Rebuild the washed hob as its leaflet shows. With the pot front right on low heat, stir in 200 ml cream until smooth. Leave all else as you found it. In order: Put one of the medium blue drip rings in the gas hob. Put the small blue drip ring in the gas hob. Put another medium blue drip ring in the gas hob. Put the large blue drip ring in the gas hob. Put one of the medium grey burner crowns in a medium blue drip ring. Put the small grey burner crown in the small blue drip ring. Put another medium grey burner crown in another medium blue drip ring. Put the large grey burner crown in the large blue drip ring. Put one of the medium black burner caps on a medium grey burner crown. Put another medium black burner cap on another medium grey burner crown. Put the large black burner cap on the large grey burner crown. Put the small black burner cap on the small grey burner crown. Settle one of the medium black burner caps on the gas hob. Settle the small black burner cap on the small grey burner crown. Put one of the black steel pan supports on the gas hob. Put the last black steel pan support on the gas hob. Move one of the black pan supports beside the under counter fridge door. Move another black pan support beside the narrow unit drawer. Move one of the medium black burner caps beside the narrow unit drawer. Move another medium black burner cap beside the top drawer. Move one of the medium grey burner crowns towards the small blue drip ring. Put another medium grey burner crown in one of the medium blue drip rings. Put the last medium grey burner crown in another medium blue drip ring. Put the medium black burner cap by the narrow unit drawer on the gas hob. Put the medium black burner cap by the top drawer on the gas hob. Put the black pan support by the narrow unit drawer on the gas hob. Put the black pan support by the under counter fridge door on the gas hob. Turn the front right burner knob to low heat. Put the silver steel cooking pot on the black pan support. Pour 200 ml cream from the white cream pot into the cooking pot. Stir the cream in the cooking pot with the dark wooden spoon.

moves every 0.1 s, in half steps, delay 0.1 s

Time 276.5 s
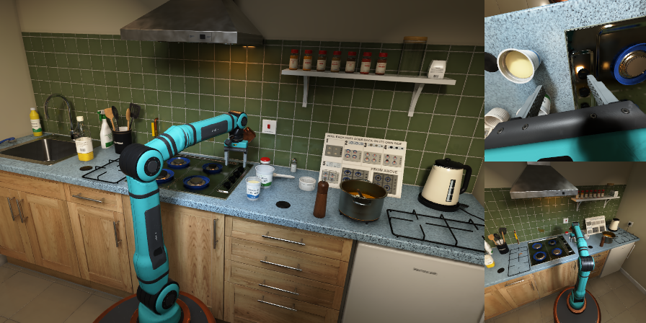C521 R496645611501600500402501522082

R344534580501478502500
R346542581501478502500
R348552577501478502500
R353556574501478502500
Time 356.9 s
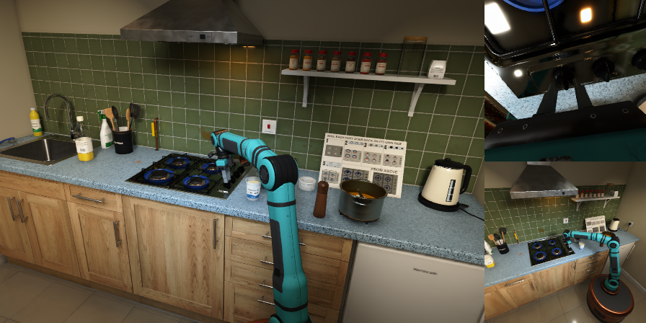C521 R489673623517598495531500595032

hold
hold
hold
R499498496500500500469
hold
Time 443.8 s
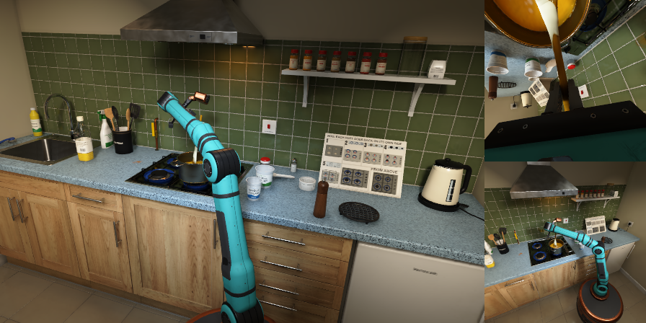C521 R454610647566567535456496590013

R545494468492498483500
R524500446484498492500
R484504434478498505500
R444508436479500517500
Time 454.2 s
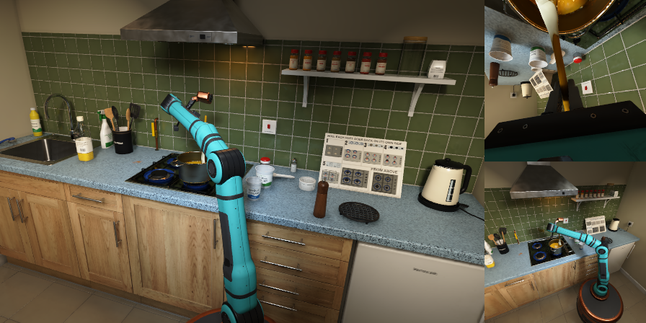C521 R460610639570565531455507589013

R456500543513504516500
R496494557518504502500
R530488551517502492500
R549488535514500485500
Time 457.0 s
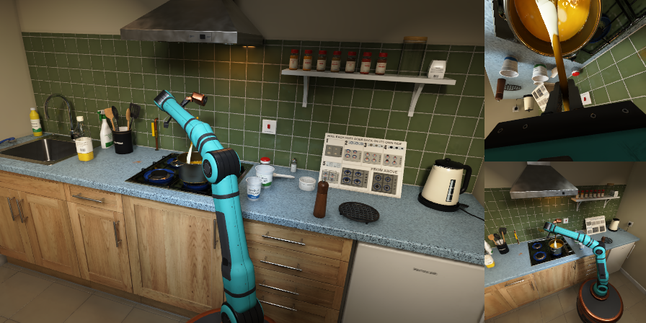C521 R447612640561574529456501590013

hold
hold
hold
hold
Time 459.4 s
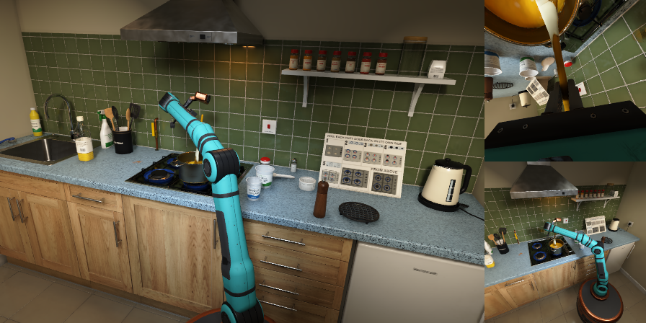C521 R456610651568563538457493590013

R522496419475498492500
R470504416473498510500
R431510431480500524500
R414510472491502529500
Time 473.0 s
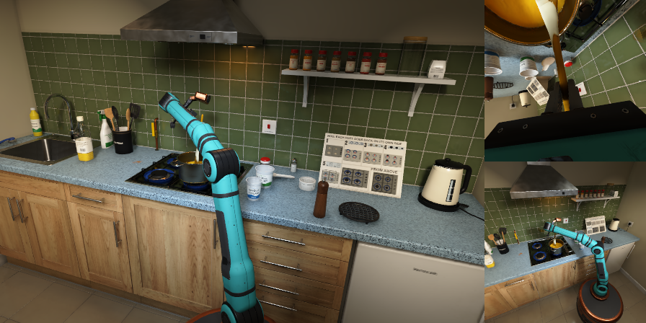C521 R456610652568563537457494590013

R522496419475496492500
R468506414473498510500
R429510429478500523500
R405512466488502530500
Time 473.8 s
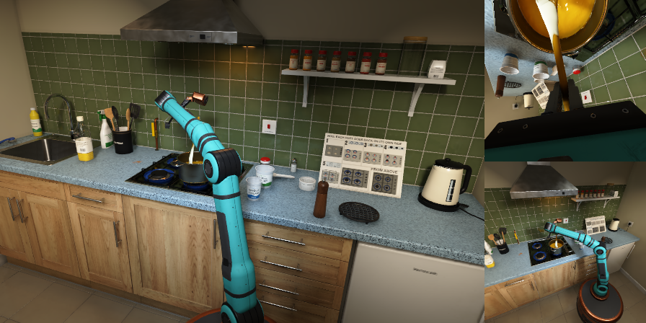C521 R448612639562573529455502589013

hold
hold
hold
hold
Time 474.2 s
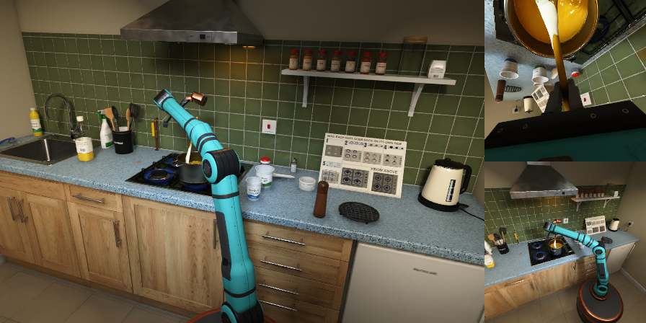C521 R447612640560574529456500590013

hold
R508500500499500504500
R517504506498500508500
R532512514494500517500
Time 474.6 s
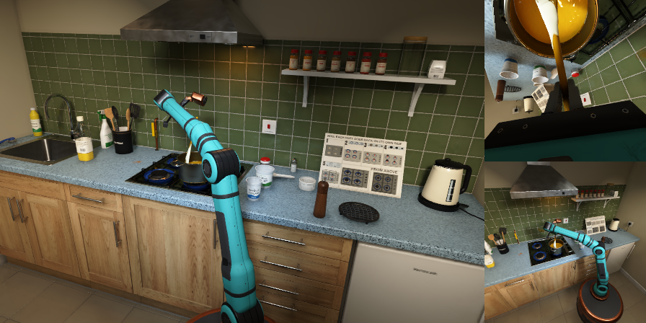C521 R447612640560575529456500590013

R546518522490500524500
R561530530484500531500
R570538534482500537500
R571550537480500540500
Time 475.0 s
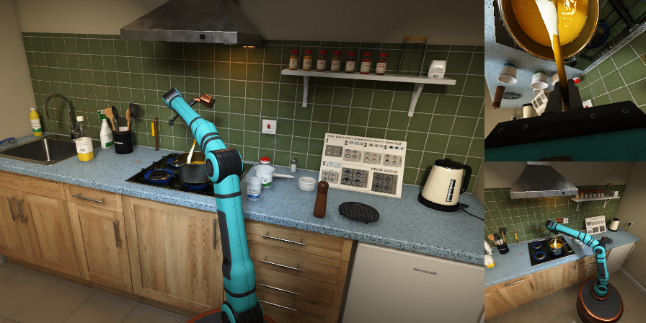C521 R453615643551582525456500590013

R571556537479500542500
R564560533481500541500
R557560529482500539500
R547558524485500535500
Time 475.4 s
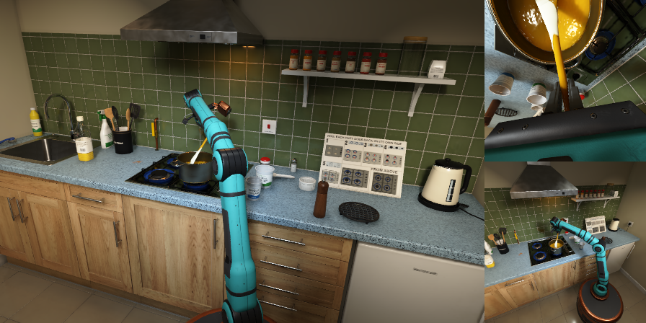C521 R464624650531594515456501590013

R540556520486500532500
R532556519486500530500
R528554513487500528500
R522546510488500522500
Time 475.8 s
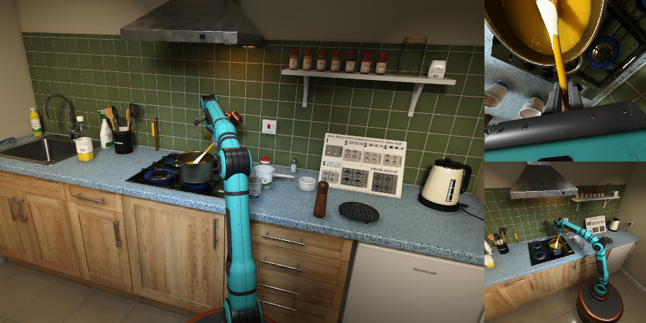C521 R471634654512599506455500590013

R515534506492500516500
R508518502
R502508499499500504527
R502502499
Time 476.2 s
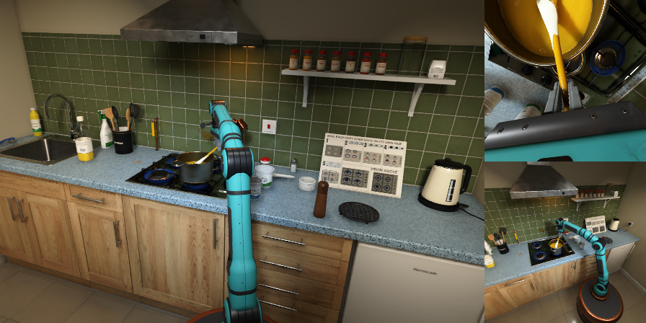C521 R474641656501600501455500590013

hold
hold
hold
hold
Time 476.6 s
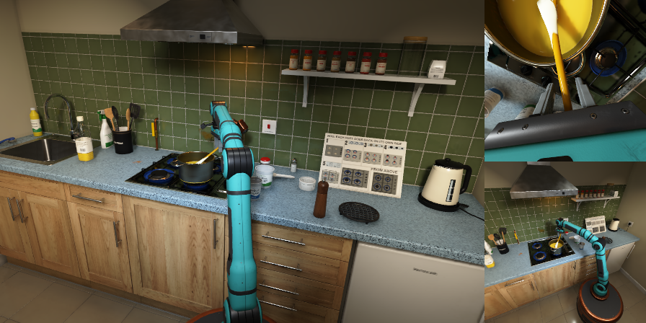C521 R474642656501600501455500590040

hold
hold
R501484496
R501468496
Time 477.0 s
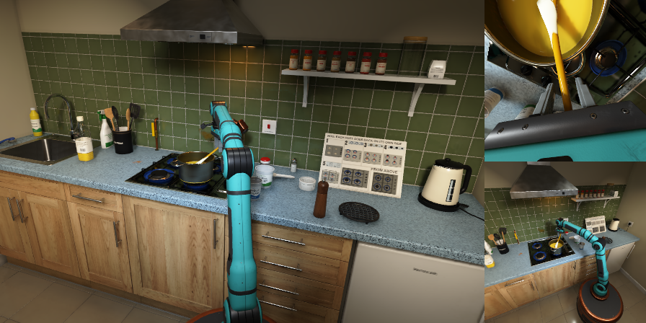C521 R474642656501600501456500590040

R501442494
R507424489
R527422466
R553434437
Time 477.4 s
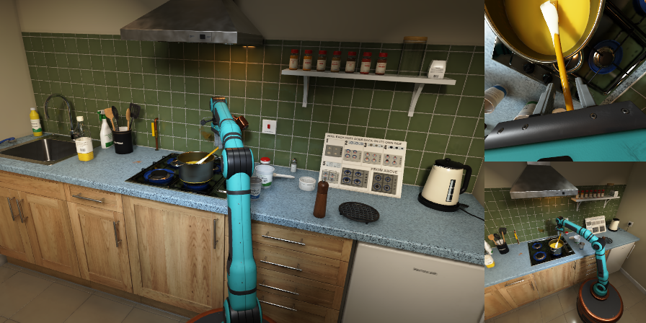C521 R475635655501600501456500590040

R576456410
R589476394500500500540
R593490392
R593496393
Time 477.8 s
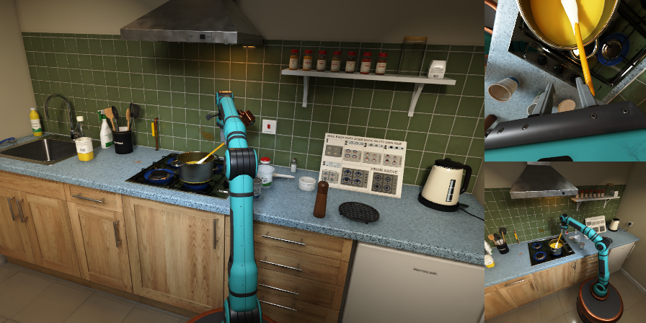C521 R485627644501600501456500590052

R587498402
R576498412
R558498432
R541498451
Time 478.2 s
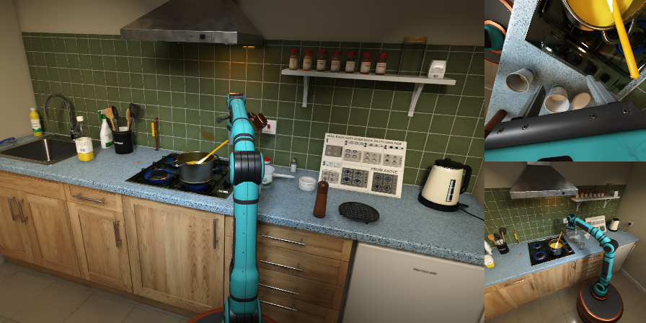C521 R499626628501600501456499590080

R524496471
R512496485
hold
hold
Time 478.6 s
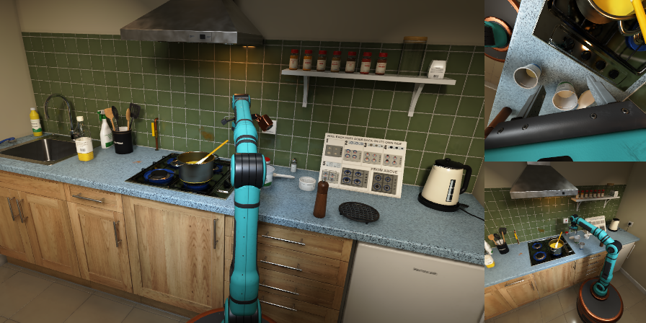C521 R504626622501600501456500590080

hold
hold
hold
hold
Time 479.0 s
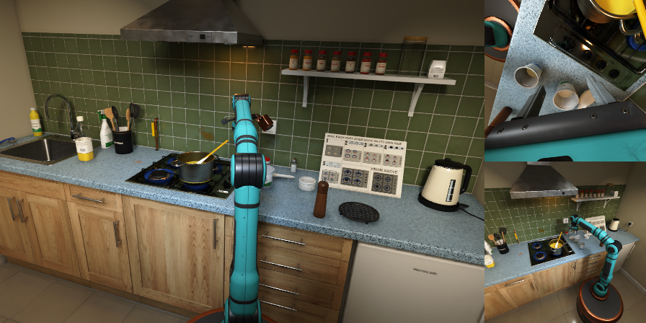C521 R504626622501600501456500590080

hold
hold
hold
hold
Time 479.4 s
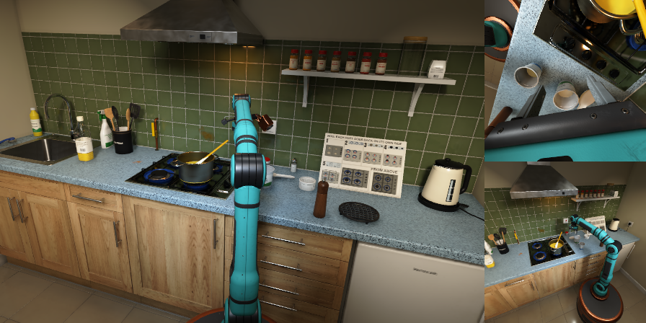C521 R504626622501600501456500590080

hold
hold
hold
hold
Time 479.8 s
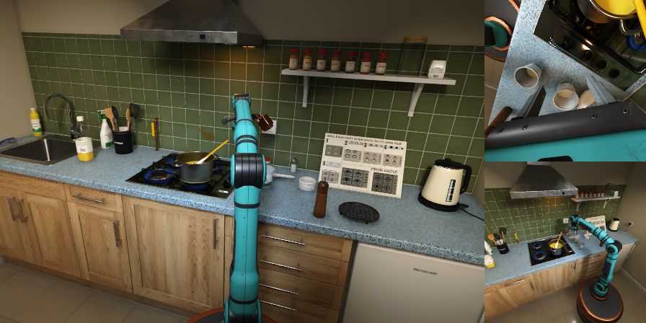C521 R504626622501600501456500590080

hold
hold
hold
hold
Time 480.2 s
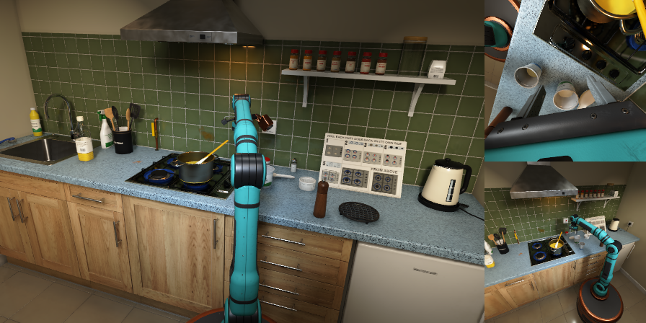C521 R504626622501600501456500590080

done
